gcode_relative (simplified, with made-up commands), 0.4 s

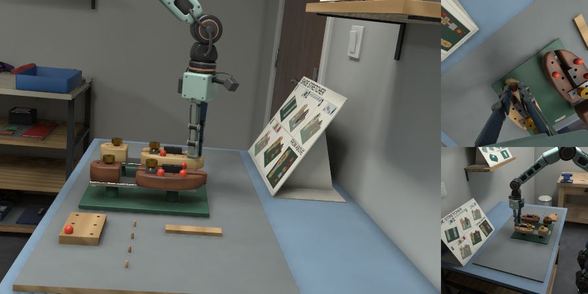R 602 164 912, 0 0 -100, -34 -94 0, 20. Base. Camera 546 -1031 1229, 9 96 -25, 99 -7 10

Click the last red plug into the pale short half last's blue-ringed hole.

G91 G1 X-22.0 Y-32.5 Z31.3 A0.0 B-0.1 C-1.0 S22.5
